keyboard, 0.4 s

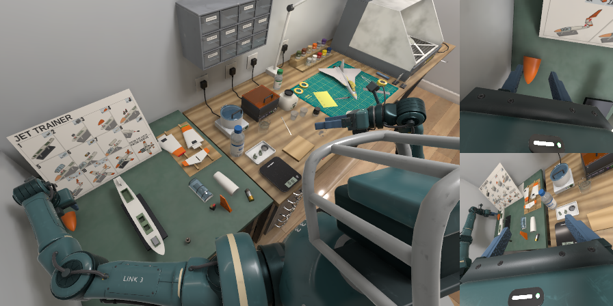R 313 473 502, -77 53 35, 60 43 67, 110. L -562 740 310, -19 97 15, 80 7 59, 54. Base. Camera 1582, 2 78 62, 100 -2 0

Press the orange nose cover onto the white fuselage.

L> f10 w2 i1 q1 l1 z6
